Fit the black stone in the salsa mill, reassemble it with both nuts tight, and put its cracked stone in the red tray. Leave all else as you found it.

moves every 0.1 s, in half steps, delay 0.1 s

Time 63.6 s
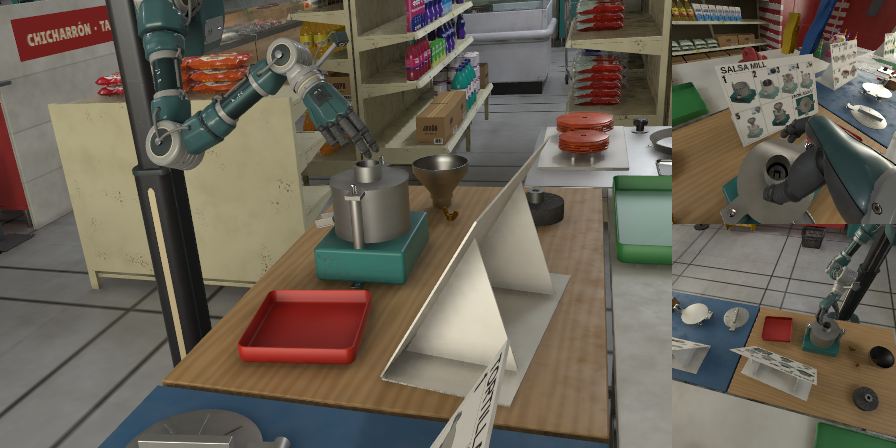C521 R503585579549587510520500402078t515500625i524593626m507593626r490540566l478539560e404586615

hold
R498512502
R498526502
R497534504500502500500e485504507
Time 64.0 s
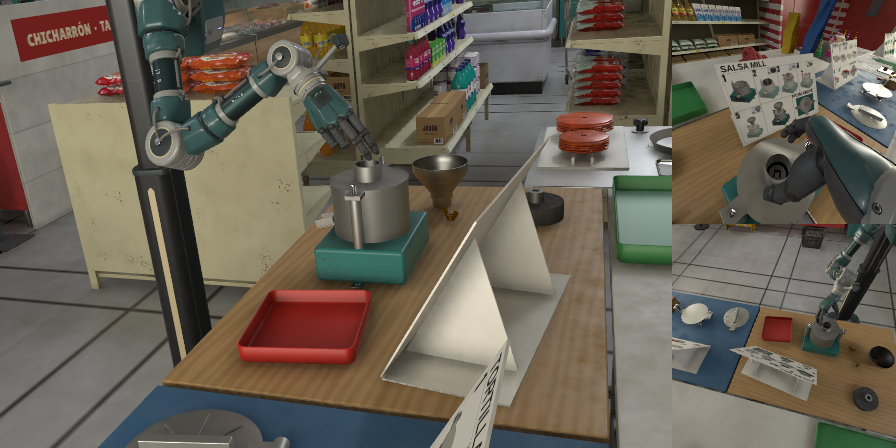C521 R503587579549587510520500402078t515500625i524593626m507593626r490540566l478539560e403586615

R499536504
R500534502
R498530502t500502500i500499500m500498500
R498518502t500507500i500493500m500492500
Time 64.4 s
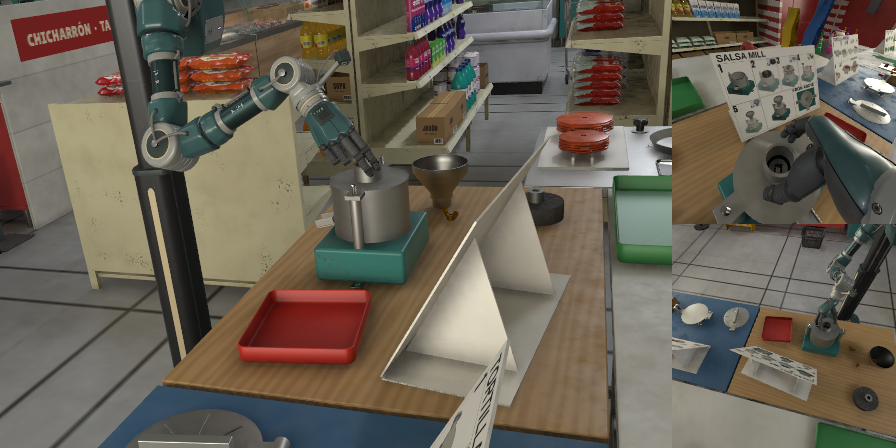C521 R503595579549587510519500402077t515500625i524593626m507593626r490540566l478539560e401588618

R497508504t500511500i500490500m500489500
R499504504t500511500i500490500m500488500
Rt500510500i500490500m500488500
Rt500510500i500489500m500488500
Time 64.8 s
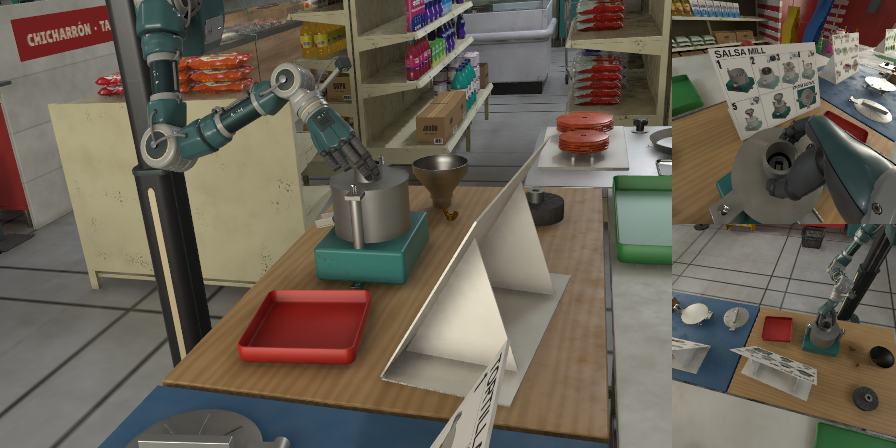C521 R503597579549587510519500402055t515512625i524582626m507581626r490540566l478539560e400588619

Rt500504500i500492500m500501499
Rt501513498i499495499m500493497r500501499l501500499
Rt502529493i498489497m499486495r500500497l501500497
Rt503539488i497482496m499480494
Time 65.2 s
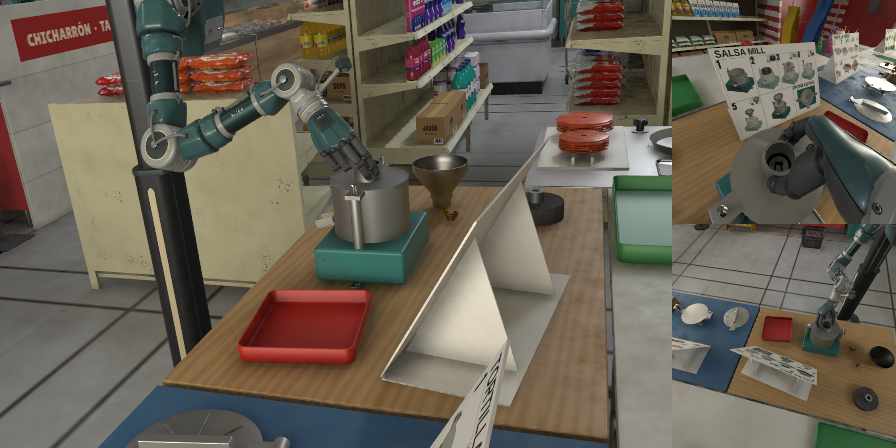C521 R503597579549587510519500402049t515514625i524579626m507579625r490540565l479539559e400588619

R498498502i498481496m499480494r500500497l501500497
R498488502t504539488i498478495m500477493r500500497l500500498
R498472502r500500497l500500498
R498454502r500500497l500500498
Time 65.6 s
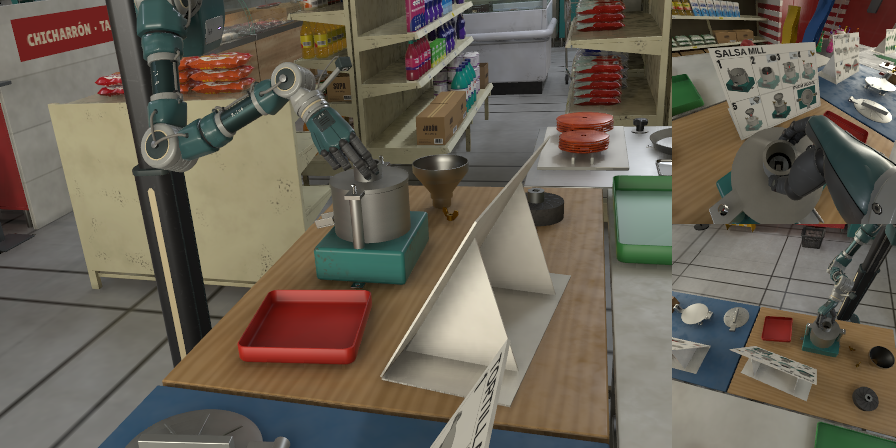C521 R503596579548587510519500402047t514516624i524578625m506578625r490540561l479539556e400588619

R497448504
R497448518498498498500t505540487r500501497l500501498
R499458540498494500500e510496491
R501468567500490500500e508502501
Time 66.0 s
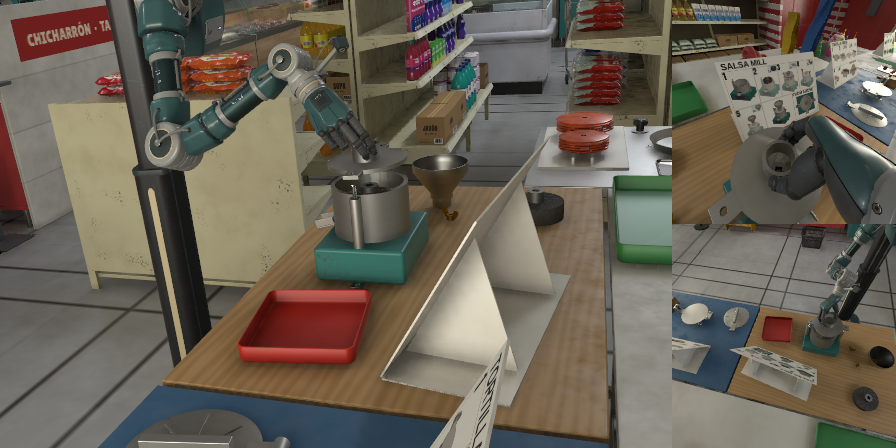C521 R503586581549587510520499402047t514515625i524578625m507578625r490540558l479540553e403587617

R499474589500488500500r499501499l500501498e506508513
R499482603500484500500e505510521
R500488608500482500500e502510523
R500496606500480500500t505540487r500502499e502510525
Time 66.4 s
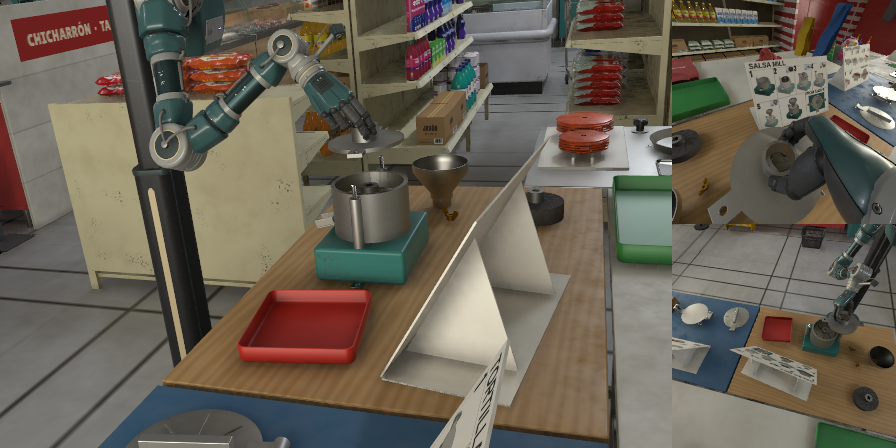C521 R504582601548587515530499405047t514515625i524578625m507578625r490541557l478541551e404588619

R500502606500478500500e500512524
R500508606502476500500e498512526
R500514606502476500500e495512528
R500522604500476498500e489510527
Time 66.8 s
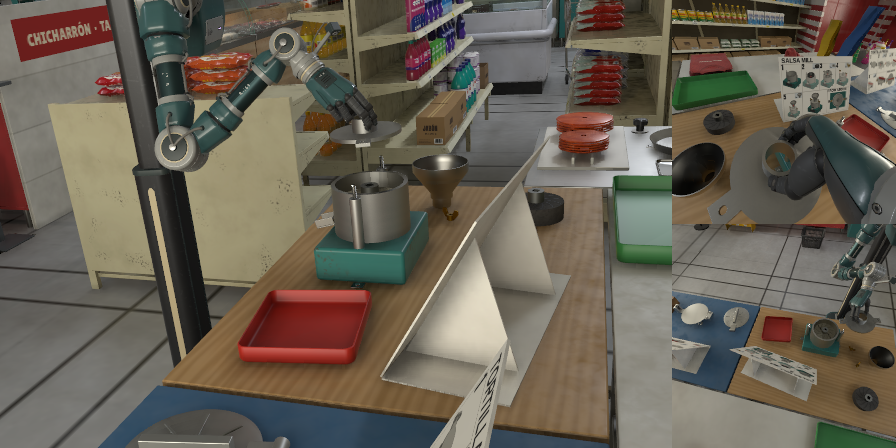C521 R504584624544587522546500411047t515515625i524578625m507578625r490543556l478541551e404591625

R501530602500476498500e485510526
R500538597500476500500e484508524
R500546593502476500500e482508523
R500558585502476500500e476506520
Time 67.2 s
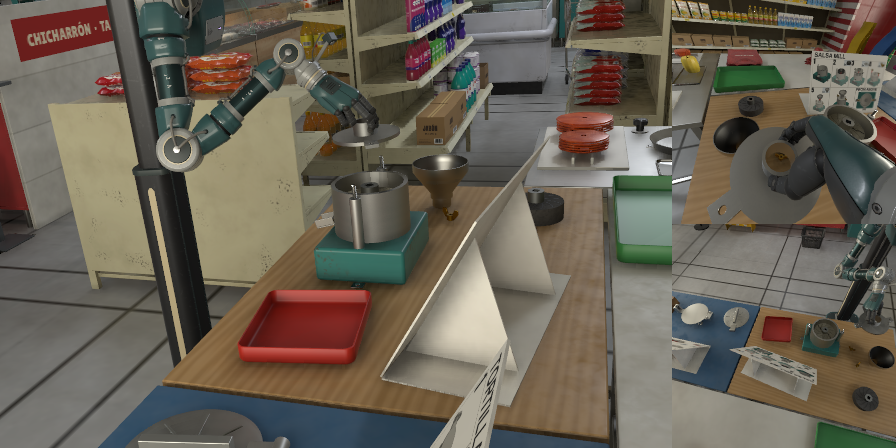C521 R505592646540587530561499421047t515515625i524578625m507577625r490543556l478541551e402593631

R499568577500478500500e473504514
R499578567500480498500
R501586555500480498500
R499592540500482500500
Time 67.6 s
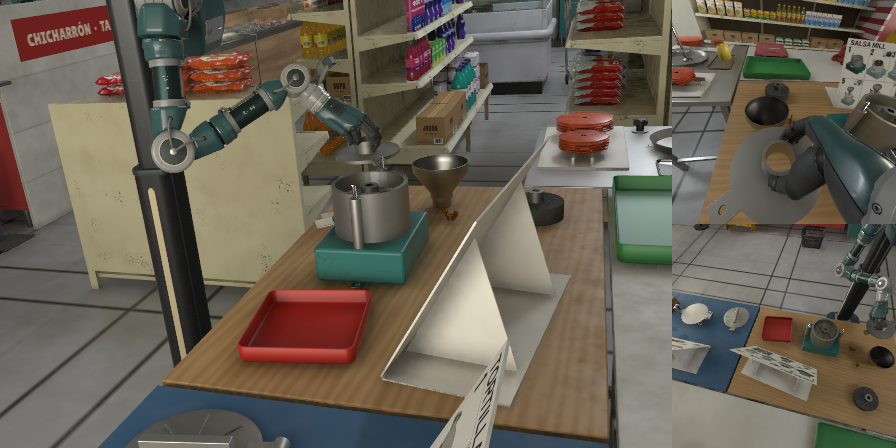C521 R506608662534587536573499432047t515515625i524578625m507577625r490543556l478541551e396594636

R499596528500484500500
R499590518500488500500e487498492
R499576508500492500500t506540487m499479494e493498491
R498556500500496498500e495498495
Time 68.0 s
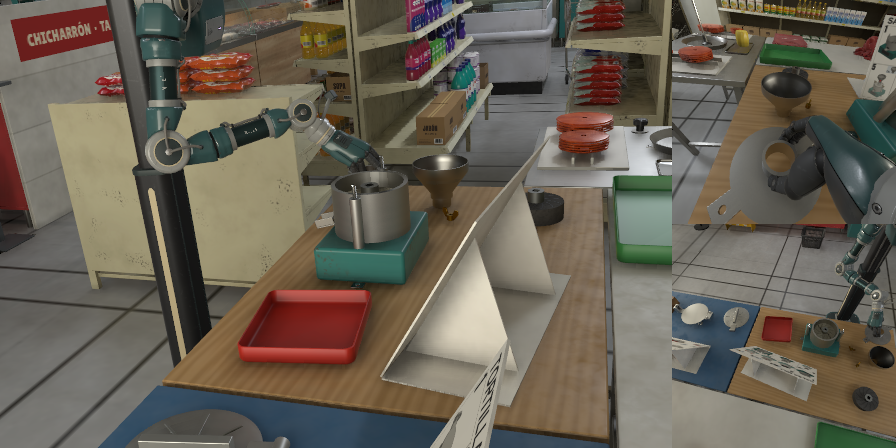C521 R506629668530587539580500440047t515515625i524578625m507577625r490543556l478541551e393594636

R498538500
R498520502
R498506502
hold
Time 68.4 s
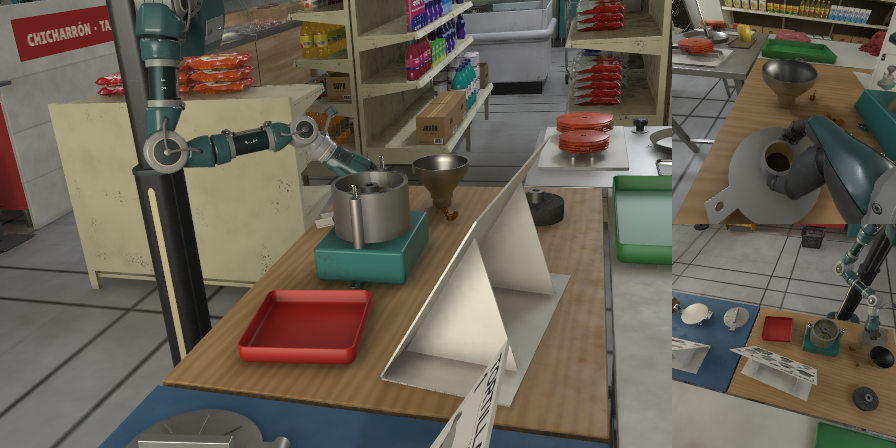C521 R506637668530587540581499441047t517515625i524578625m506577625r490543556l478541551e392594636

hold
Rt502540487
R500500502498500502500
R499502504493500503500
R499502506493500503500
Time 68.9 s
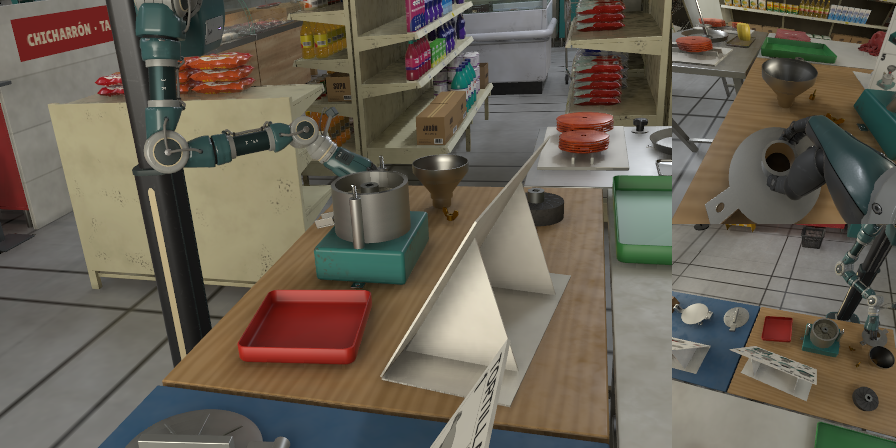C521 R506637668529587539581499441047t516515625i524578625m506577625r490543556l478541551e392594636

R499502506493500503500
R500502502
R500504502
R500504502
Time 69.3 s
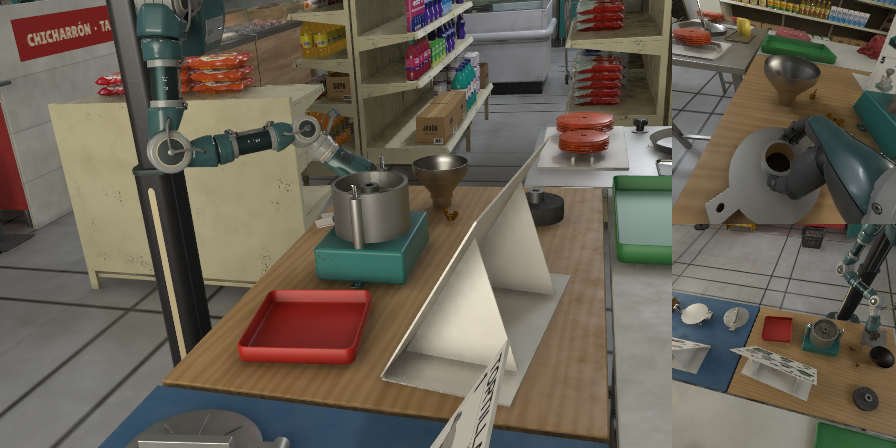C521 R506639668528589535581499441047t516515625i524578625m506577625r490543556l478541551e393595638

R498504502
R498504502
R498506502
R498496502
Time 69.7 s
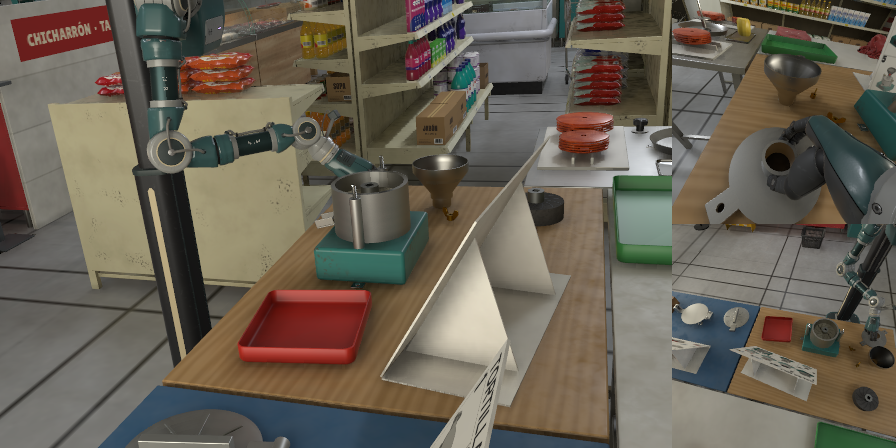C521 R506639668528589536581499441047t516515625i524578625m506577625r490543556l478541551e393595638

hold
hold
Rt502540487
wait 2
R498500502t500523495i499488498m500488497
R498502502t500502500i500499500m500499500
R498500502t500499500i500501500m500501500
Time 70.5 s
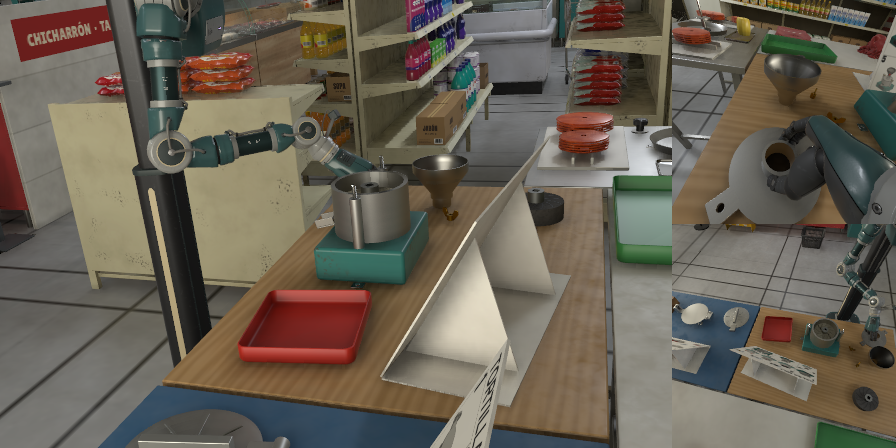C521 R506639668528589536581499441048t516515625i524578625m506577626r490543556l478541551e393595638

R498496502t500499500i500502500m500502500
R498476502t500499500i500502500m500502500
R498456502t500498500i500502500m500502500
R500454502t500492499i500507500m500507500r500499502l500499502
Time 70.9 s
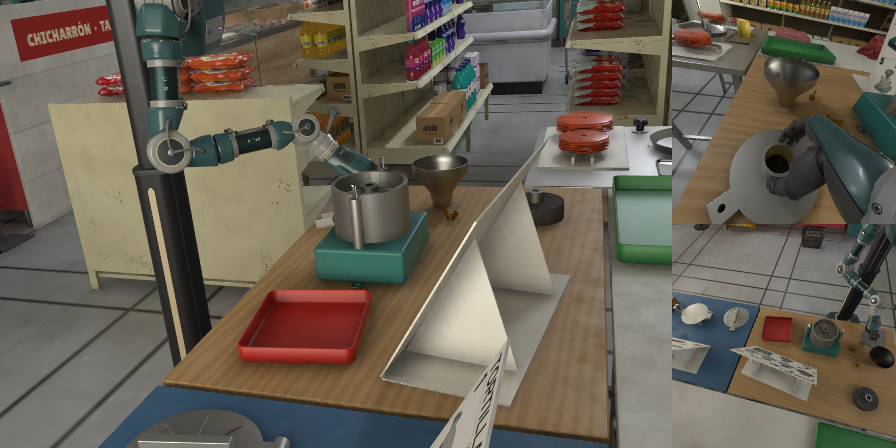C521 R506636668528589536581499441053t516512625i524581625m506580626r490543556l478541551e393595638

R500462502t499489500i500512500m500511500r500499504l501498505
R500478502t499489500i499513500m500512500r500497505l500499504
Ri499507500r500498506
Rt500498500i500501500r500500504l500500502
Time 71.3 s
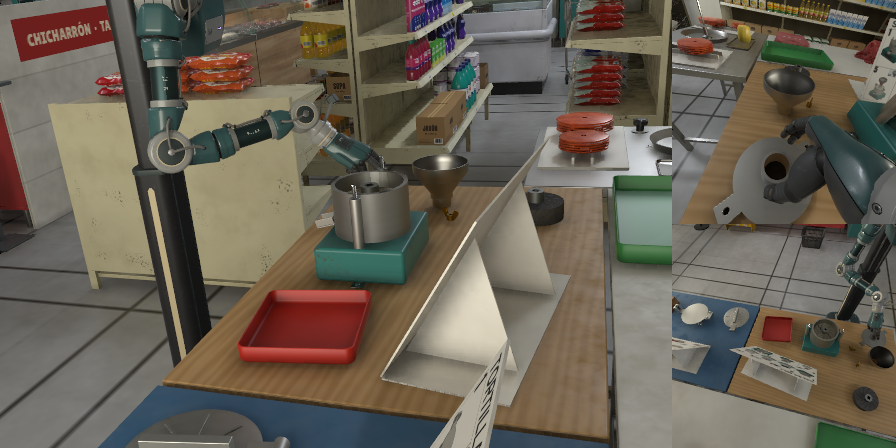C521 R506629668528589536581499441077t515501625i524594625m506592626r490541561l478540555e394595637

Rr500501503
R498496502t500502500i500498500m501498500r500500503l501499504
R498482502498500502500t500508500i500493500m501492500
R498464498t500505500i500499500m500498500
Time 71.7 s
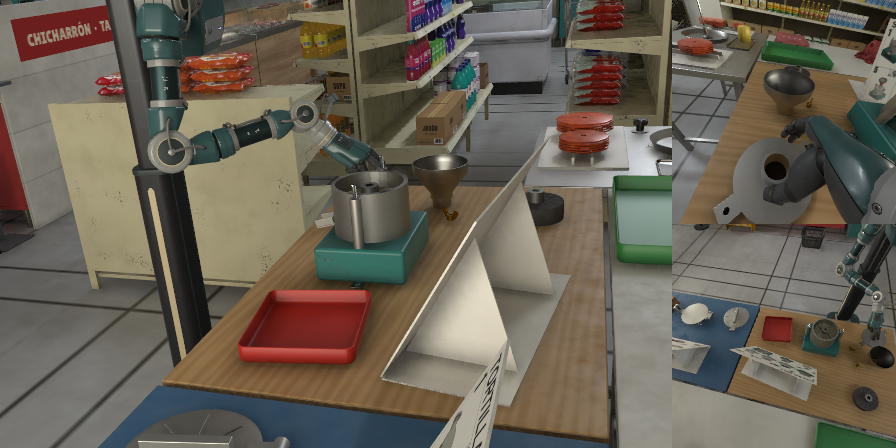C521 R506629668527589535581499441077t515501624i524593625m506593626r490540565l479539558e394595637

R500440488495502503500t500511500i500495500m500496499r500500499l500501500e517496483
R498422473493502505500t500501500i500498500r499500500l500500501
R500416455493502507500t500504500i500496500m500495500r500500501
R498418439492504509500i500495500m500495500r500500501
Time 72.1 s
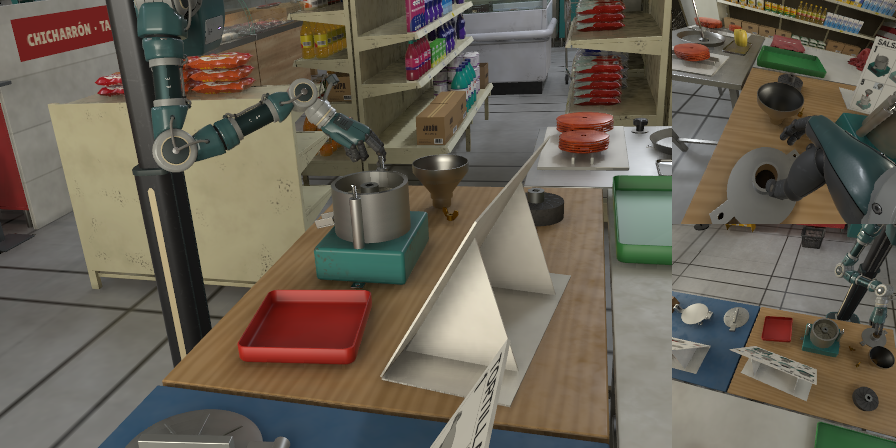C521 R506615663525591532580499440064t515509625i524588626m506587625r490540566l479539560e397594634

R499426425490504509500t500507500i500497500m500497500r500500499l500500499
R500436419488504510500t501522497i499489499m500490498r500500497l501500497
R501446413488504510500t500503500i500498500m500498500r500500499l500500499e534476443
R499452409488504510500t500493500i500501500m500502501r500500501l500500501
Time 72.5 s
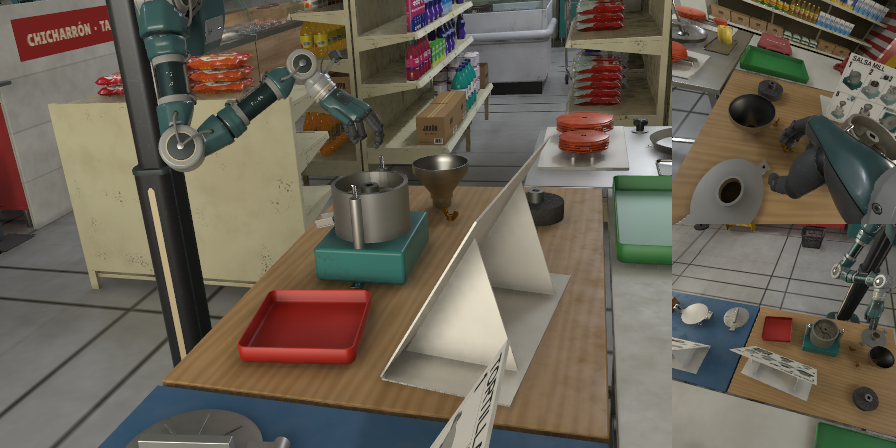C521 R505600646520595524578500437042t516522624i523579625m506579624r490540565l479539558e404591626

R498458404488506510500
R498462404486506512500
R500470403486504512500
R500474403488504510500
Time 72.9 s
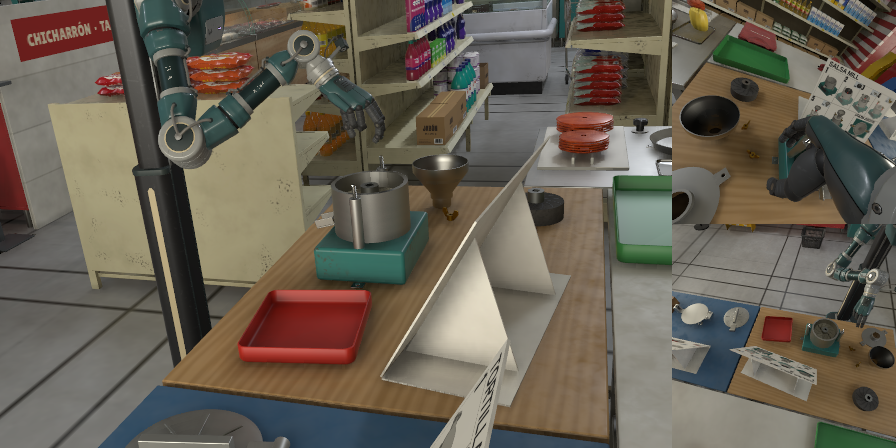C521 R505591624512598515575500434056t515511624i524583625m506583626r490540566l478539560e409585614

R499480400488506510500
R497484398488506510500
R497490398488504508500e494464454
R499496400491504507500e491466458
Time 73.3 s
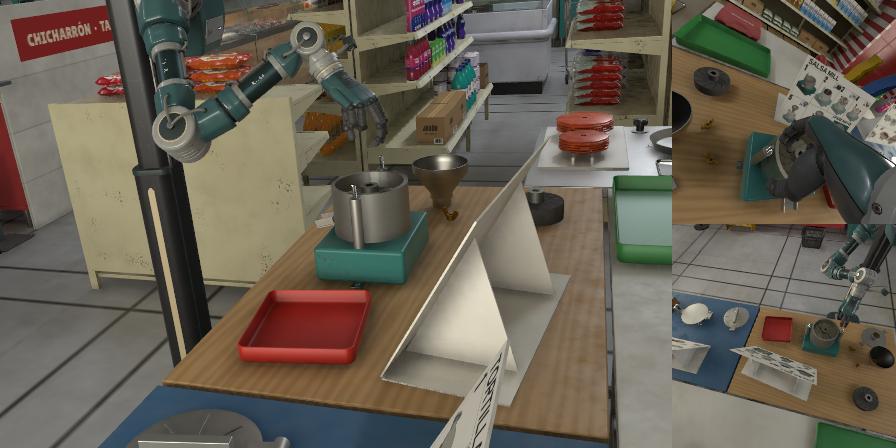C521 R504588601505600506573501432057t515511624i524583625m506583626r490540566l478539560e411578604

R498506406491504507500
R498514418493502505500
R499520447495502503500
R498520473496502501500
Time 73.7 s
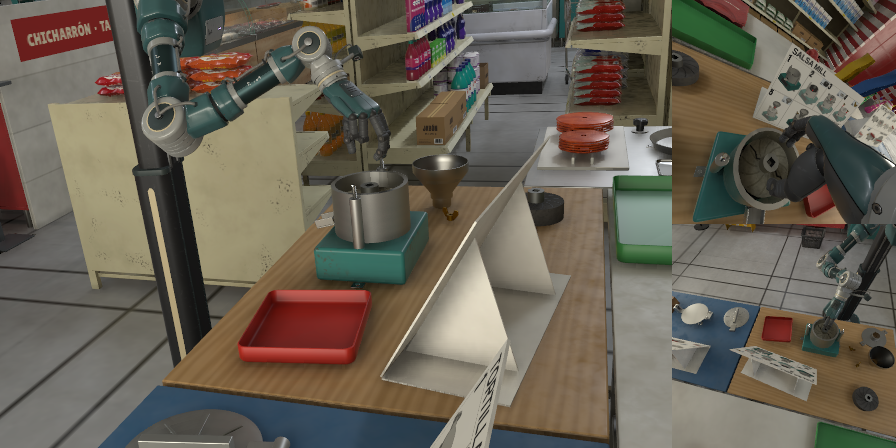C521 R504590581500600501572501430057t515511624i524583625m506583626r490540566l478539560e409572597

R497514493
hold
hold
hold
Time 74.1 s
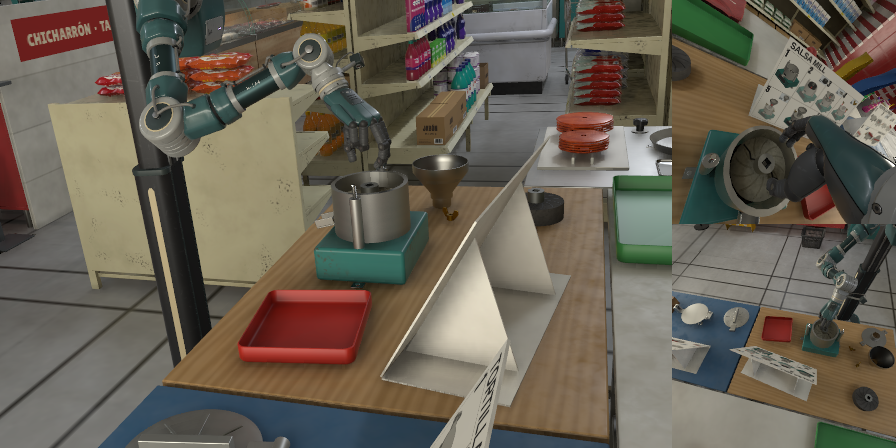C521 R504592579500600500571500430057t515511624i524583625m506583626r490540566l478539560e408572596

R500516502
R502534502
R499542504
R499544504
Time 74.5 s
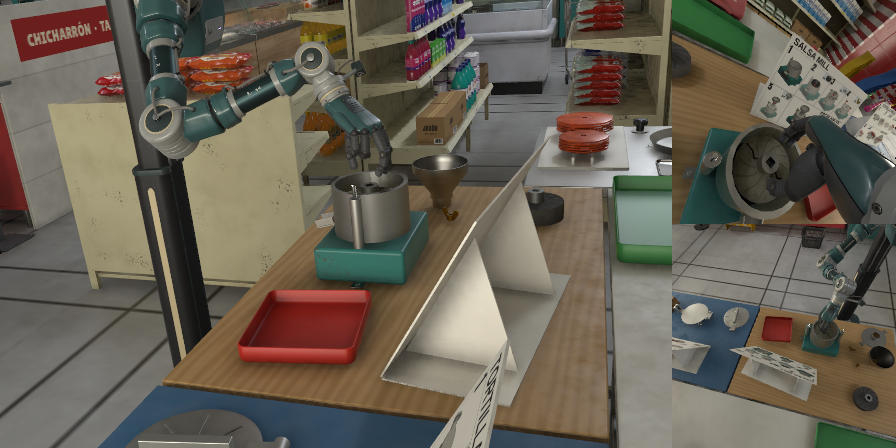C521 R504597579500600500571500430057t515511624i524583625m506583626r490540566l478539560e407573597

R497542504
R498536502t500504500i500497500m500497500
R500522502t500509500i500492500m500491500
R499510504t500513500i500488500m500488500
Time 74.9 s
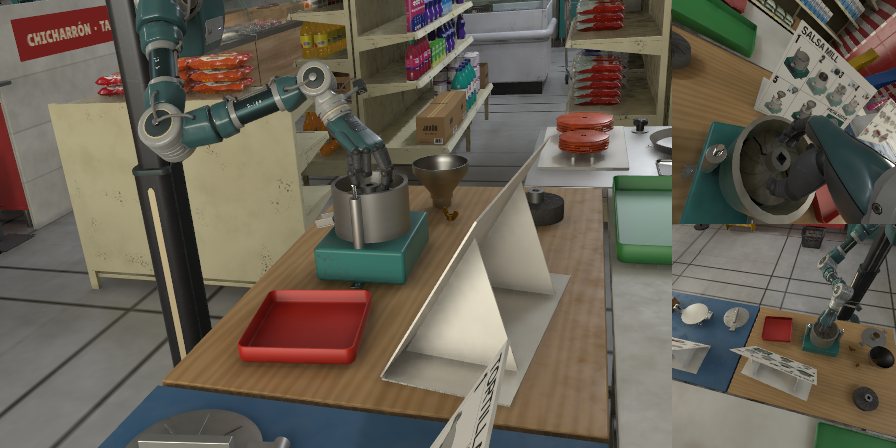C521 R504606579500600500571500430053t515513624i524581625m506581626r490540566l478539560e405576600

R497504504t500511500i500488500m500487500
Rt500510500i500488500m500487500
R498500502t500509500i500491500m500494500
Rt500505499i499496499m500496498
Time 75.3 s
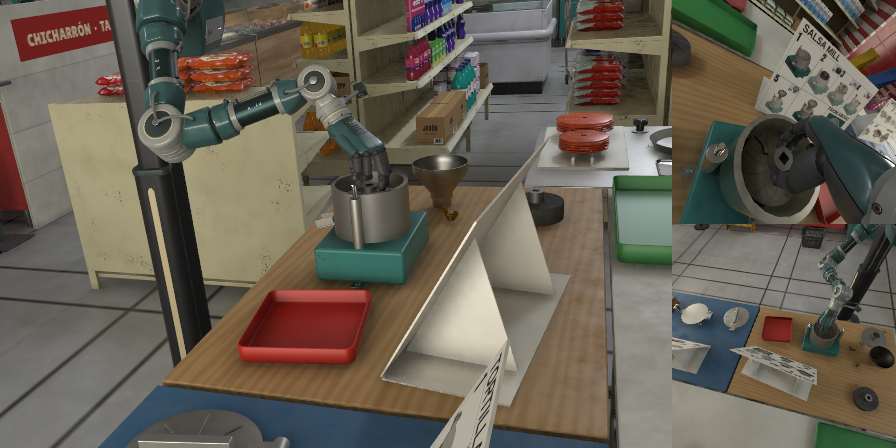C521 R504607579500600500571500430030t515524625i524569626m507569627r490540566l478539560e405576600

Rt502520494i498491497m499490495r500500497l501501498
Rt504534487i497484494m499483492
R497498504t504536484i497481493m499481491r500500497l501500497
R497484504t504538484i497478493m499478491r500500497l501500498
R498466502t505537484r500500497l500500498
